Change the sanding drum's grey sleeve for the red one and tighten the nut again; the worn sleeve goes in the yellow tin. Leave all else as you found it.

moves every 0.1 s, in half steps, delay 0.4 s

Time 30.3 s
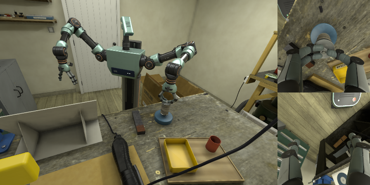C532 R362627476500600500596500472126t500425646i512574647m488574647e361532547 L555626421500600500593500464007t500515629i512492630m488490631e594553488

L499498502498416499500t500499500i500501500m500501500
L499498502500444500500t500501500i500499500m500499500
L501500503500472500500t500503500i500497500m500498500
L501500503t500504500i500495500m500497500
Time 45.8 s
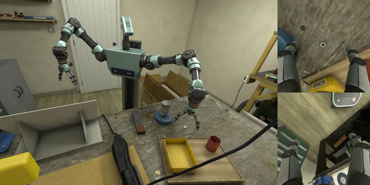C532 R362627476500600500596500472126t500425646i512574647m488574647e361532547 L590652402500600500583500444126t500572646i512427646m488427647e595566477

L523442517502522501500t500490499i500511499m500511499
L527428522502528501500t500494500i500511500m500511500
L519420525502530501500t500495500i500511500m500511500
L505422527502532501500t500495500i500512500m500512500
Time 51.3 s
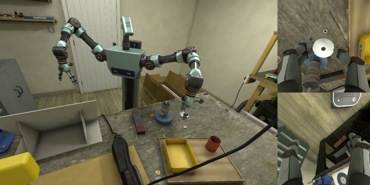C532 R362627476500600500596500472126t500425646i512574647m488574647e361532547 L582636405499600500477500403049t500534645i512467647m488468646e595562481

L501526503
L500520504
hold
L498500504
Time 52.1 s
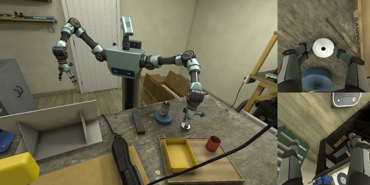C532 R362627476500600500596500472126t500425646i512574647m488574647e361532547 L589657402500600500464500407049t500533645i512467647m488468646e594567475

L498498504
L496498503
L494500504
L496502503
L498504504
L501504503
L498504504
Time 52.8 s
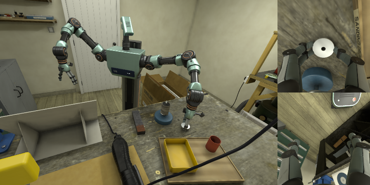C532 R362627476500600500596500472126t500425646i512574647m488574647e361532547 L589657402500600500464500407049t500533645i512467647m488468646e594567475

L498496504
hold
L501496503
hold
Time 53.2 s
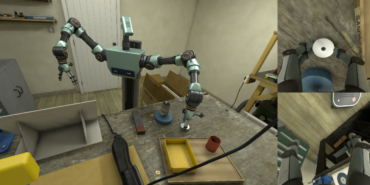C532 R362627476500600500596500472126t500425646i512574647m488574647e361532547 L589658402500600500464500407049t500533645i512467647m488468646e594567475

hold
hold
hold
hold
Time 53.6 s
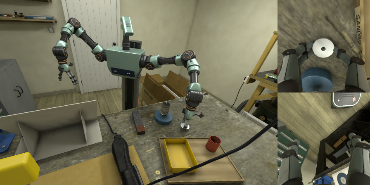C532 R362627476500600500596500472126t500425646i512574647m488574647e361532547 L588658402500600500464500407049t500533645i512467647m488468646e594567475

Lt500492499i500507499m500506499
Lt500501500i500501500m500501500
Lt500501500i500498500m500498500
L499494502t500502500i500497500m500497500
L499482502t500503500i500496500m500496500
L498468504t500508500i500493500m500492500
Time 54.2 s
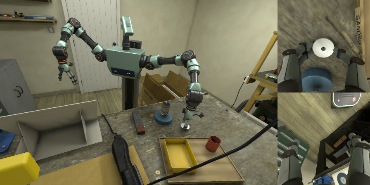C532 R362627476500600500596500472126t500425646i512574647m488574647e361532547 L589658402500600500464500407050t500534645i512466647m488468647e594567475

L494456508498502499500t500510500i500491500m500490500
L488448512497504496500
L474432518496508494500
L461420526494510490500t500501500
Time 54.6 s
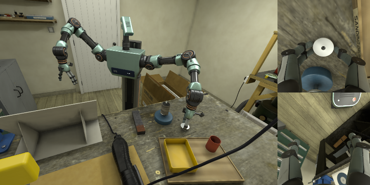C532 R362627476500600500596500472126t500425646i512574647m488574647e361532547 L589656402500600500464500407057t500537645i512463647m488464647e594566475

L450412531490514489500
L443408535489516486500
L437410539490518484500
L434416542487520481500
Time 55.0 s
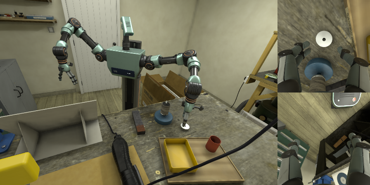C532 R362627476500600500596500472126t500425646i512574647m488574647e361532547 L585645404503600497460499408074t500546645i512455647m488456647e597566481

L429430542484522477500
L428444543482524472500
L433470539482522472500
L439490535482522472500
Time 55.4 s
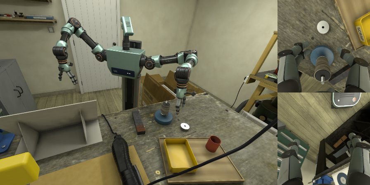C532 R362627476500600500596500472126t500425646i512574647m488574647e361532547 L573626410513598488449496414074t500546645i512455647m488455647e601567488

L451502528486518478500
L466504519492514485500
L484502510494508493500
L496502505
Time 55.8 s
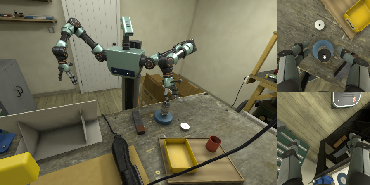C532 R362627476500600500596500472126t500425646i512574647m488574647e361532547 L559617418529592472435497424074t500546645i512455647m488455647e594550494

hold
hold
hold
hold
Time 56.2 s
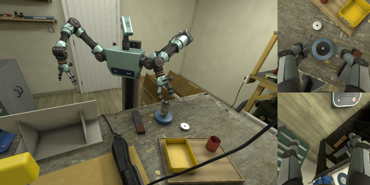C532 R362627476500600500596500472126t500425646i512574647m488574647e361532547 L553617421536586464429500429074t500546645i512455647m488455647e584536495

L501512503t500496500i500504500m500504500
L501526503t500495500i500503500
L501536503t500497500m500503500
L501540503t500494500i500504500m500504500
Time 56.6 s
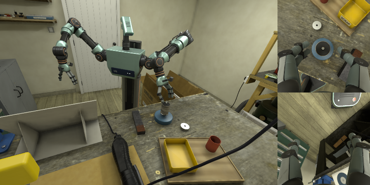C532 R362627476500600500596500472126t500425646i512574647m488574647e361532547 L554618421535586464429499429074t500546645i512455647m488455647e584537495

L501542503t500499500i500502500m500501500
L501542503t500497500i500503500m500504500
L501536503t500495500i500511500m500511500
L501528503i500511500
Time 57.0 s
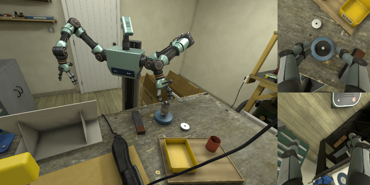C532 R362627476500600500596500472126t500425646i512574647m488574647e361532547 L554623421535587464429499429067t500542646i512458647m488459647e586539492

L501514503t500495500i500505500m500505500
Lt500495500m500499500
Lt500496499i500504499m500503499
Lt500490498i500510498m500510498
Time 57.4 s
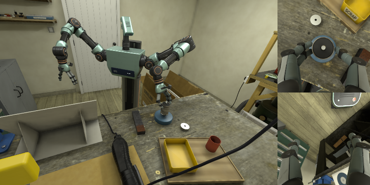C532 R362627476500600500596500472126t500425646i512574647m488574647e361532547 L554632421535587464429499429055t500537646i512465647m488466647e588544487

L501500503t500484496i500515497m500515497
Lt500482495i500516496m500516496
Lt500481495i500517496
Lm500515497
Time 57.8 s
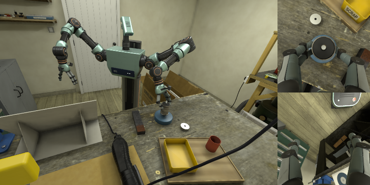C532 R362627476500600500596500472126t500425646i512574647m488574647e361532547 L554633421535586464429499429051t500534646i512467647m488467647e588545486

L499496502
L499480502
L501458503
L501436503
L501424503
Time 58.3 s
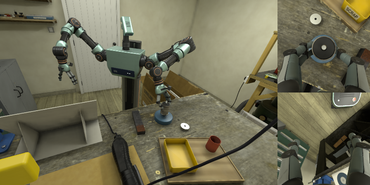C532 R362627476500600500596500472126t500425646i512574647m488574647e361532547 L554633421535586464429499429048t500533645i512468646m488469646e588546486

L499420502
L499422502
L502428501
L502436501
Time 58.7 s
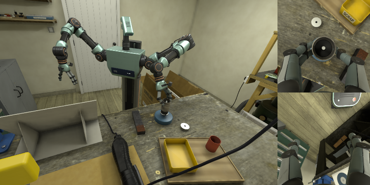C532 R362627476500600500596500472126t500425646i512574647m488574647e361532547 L554626421535587464429499429048t500533645i512469646m488469646e588542490

L503452493502506501500
L507472481504516502500
L513488464504528502500
L518494449504538502500
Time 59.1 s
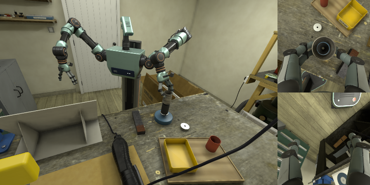C532 R362627476500600500596500472126t500425646i512574647m488574647e361532547 L554609421535586464429499429048t500533645i512469646m488469646e582533499

L520504430504546502500
L521512415501548503500
L520524407499544502500
L519532405500540500500
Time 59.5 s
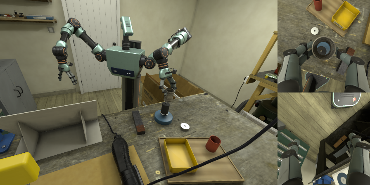C532 R362627476500600500596500472126t500425646i512574647m488574647e361532547 L555603416529588461420500440048t500533645i512469646m488469646e583533501

L519538405498536499500
L517540404498532499500
L515542408497528501500
L515542408496526500500
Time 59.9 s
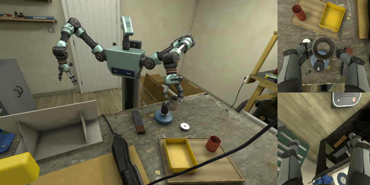C532 R362627476500600500596500472126t500425646i512574647m488574647e361532547 L559607398514589456405499469048t500533645i512469646m488469646e588542494

L515544408496526500500
L515544408496524500500
L513540417494522499500
L509534429494518499500
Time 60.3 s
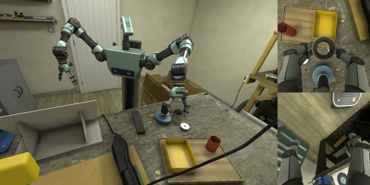C532 R362627476500600500596500472126t500425646i512574647m488574647e361532547 L562616377504588454400499490048t500533645i512469646m488469646e581541480

L506522450496514500500
L503514466497510501500
L501506485
hold
